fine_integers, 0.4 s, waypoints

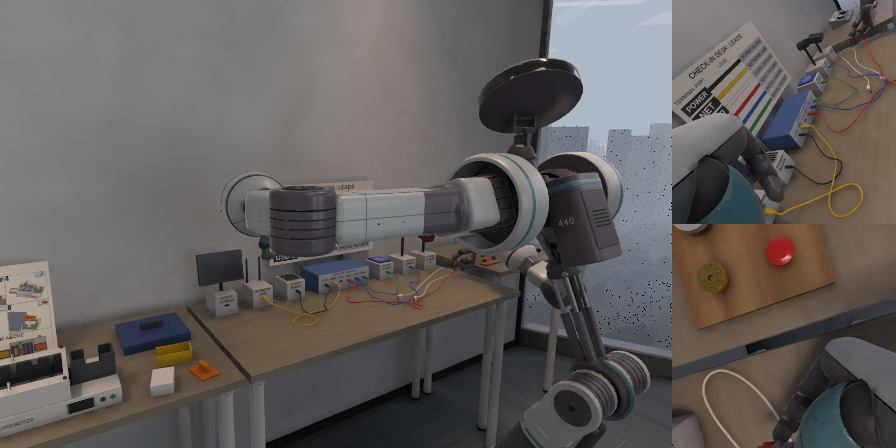R 752 -529 866, 76 48 -44, -26 -41 -88, 0, tips 23 45 154, 25 68 155, 8 56 78. L 595 492 1086, 14 -10 -98, -60 78 -17, 9, tips 24 -38 133, 26 -80 135, 9 -54 93. Base. Camera -558 1058 1425, 81 -56 -18, -57 -82 0
75166,-52923,86571,-19487,8237,-7513,0,2335,4480,15353,2514,6786,15497,844,5621,7831,59504,49249,108627,-9854,28652,-2194,902,2426,-3757,13326,2623,-7962,13518,879,-5436,9283,0,0,0

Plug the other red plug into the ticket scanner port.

76684,-53363,86071,-17724,8428,-6250,0,2513,5624,15029,2673,5717,15115,845,5624,7822,59526,49337,108627,-9845,28684,-2285,907,2439,-3702,13346,2567,-7999,13504,880,-5437,9293,1,-2,2
